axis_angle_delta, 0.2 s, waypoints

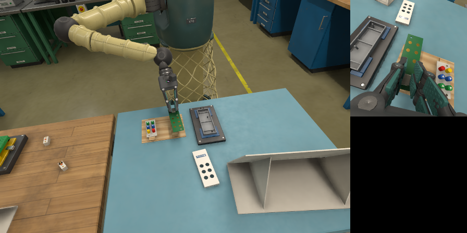R 740 -202 84, 64 3 -77, 4 -100 0, 17. Base. Camera 1464 -233 713, -72 4 -69, 14 99 -10

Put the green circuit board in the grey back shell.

position: 0.4 2.3 -0.1; rotation: -0.20 0.20 -0.96 0.7; gripper: 0.0
base: 0.0 0.0 0.0
